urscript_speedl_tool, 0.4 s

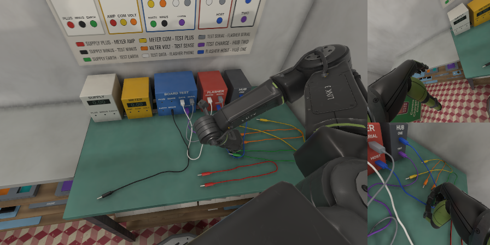R 155 557 366, -5 98 20, 98 0 22, 0, tips 18 37 106, 21 50 107, 6 44 66, -9 40 59, -21 40 54. L -436 317 35, 0 100 0, 49 0 -87, 96, tips 15 12 123, 21 -106 124, 4 -106 125, -13 -107 122, -28 -104 102. Base. Head -29 49. Camera 576, 0 76 65, 100 0 0

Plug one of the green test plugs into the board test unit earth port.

speedl(in_tool([0.001, 0.001, -0.008, 0.00, 0.00, 0.00]), a=5) # right
rq_move(255) # right
set_thumb([0.000, 0.000, 0.002]) # right
set_index([0.000, 0.000, 0.000]) # right
set_middle([0.000, 0.003, -0.008]) # right
set_ring([-0.002, 0.002, -0.003]) # right
set_little([-0.001, 0.003, -0.006]) # right
speedl(in_tool([0.000, 0.000, 0.000, 0.00, 0.00, 0.00]), a=5) # left
rq_move(0) # left
set_thumb([0.000, 0.000, 0.000]) # left
set_index([0.000, 0.000, 0.000]) # left
set_middle([0.000, 0.000, 0.000]) # left
set_ring([0.000, 0.000, 0.000]) # left
set_little([0.000, 0.000, 0.000]) # left
set_base([0.000, 0.000, 0.000])
set_head([0.00, 0.00])
